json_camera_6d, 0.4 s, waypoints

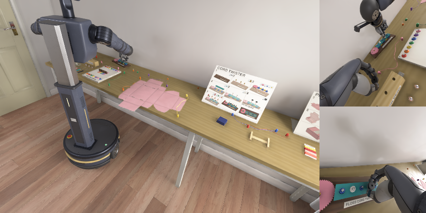R -395 -506 1771, -8 81 59, 97 -7 23, 19, tips 15 30 124, 24 64 125, 6 63 125, -10 43 56, -22 42 51. L -705 -574 1696, -7 80 59, -84 27 -47, 19, tips 15 -30 125, 24 -63 125, 6 -64 126, -9 -41 62, -21 -39 57. Base. Camera 723, 8 -81 -59
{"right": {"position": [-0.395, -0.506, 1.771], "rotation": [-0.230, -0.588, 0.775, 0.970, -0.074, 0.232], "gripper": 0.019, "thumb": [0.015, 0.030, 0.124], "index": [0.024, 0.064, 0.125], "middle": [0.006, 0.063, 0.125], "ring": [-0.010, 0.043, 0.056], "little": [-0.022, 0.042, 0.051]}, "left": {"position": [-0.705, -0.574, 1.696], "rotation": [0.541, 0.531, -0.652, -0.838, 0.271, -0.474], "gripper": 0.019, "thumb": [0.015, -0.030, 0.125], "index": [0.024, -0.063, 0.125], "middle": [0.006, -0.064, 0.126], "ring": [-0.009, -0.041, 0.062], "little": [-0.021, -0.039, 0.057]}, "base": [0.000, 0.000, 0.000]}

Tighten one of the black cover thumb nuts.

{"right": {"position": [-0.396, -0.510, 1.768], "rotation": [-0.614, -0.503, 0.609, 0.786, -0.312, 0.534], "gripper": 0.031, "thumb": [0.015, 0.024, 0.124], "index": [0.024, 0.069, 0.125], "middle": [0.006, 0.070, 0.126], "ring": [-0.010, 0.042, 0.059], "little": [-0.022, 0.040, 0.053]}, "left": {"position": [-0.705, -0.574, 1.696], "rotation": [0.548, 0.528, -0.649, -0.833, 0.272, -0.482], "gripper": 0.004, "thumb": [0.015, -0.033, 0.124], "index": [0.023, -0.062, 0.124], "middle": [0.006, -0.062, 0.125], "ring": [-0.010, -0.041, 0.062], "little": [-0.021, -0.039, 0.056]}, "base": [0.000, 0.000, 0.001]}
